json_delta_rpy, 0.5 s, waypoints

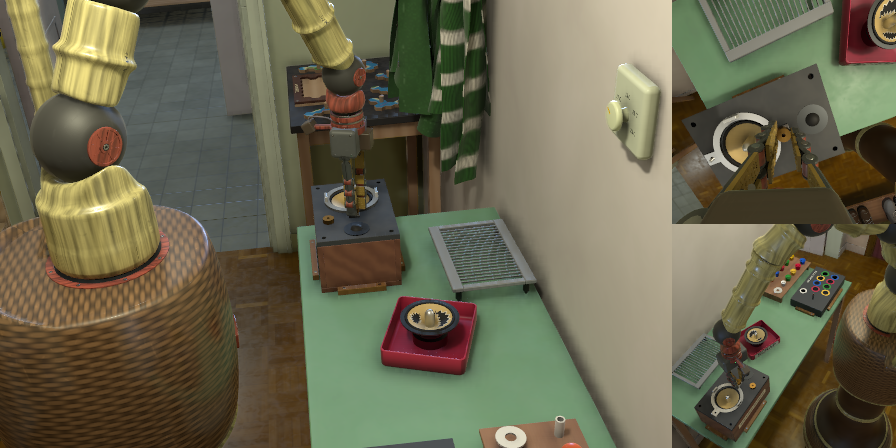R 485 346 154, 0 0 -100, -47 -88 0, 20. Base. Camera 187 -1089 956, 15 85 -50, 97 -22 -7

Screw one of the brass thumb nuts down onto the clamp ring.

{"arm": {"position": {"x": 0.2, "y": -0.1, "z": 0.0}, "rotation": {"roll": -0.1, "pitch": 0.0, "yaw": -66.0}, "grip": 0.00}, "base": {"forward": 0.0, "left": 0.1, "turn_left": 0.0}}
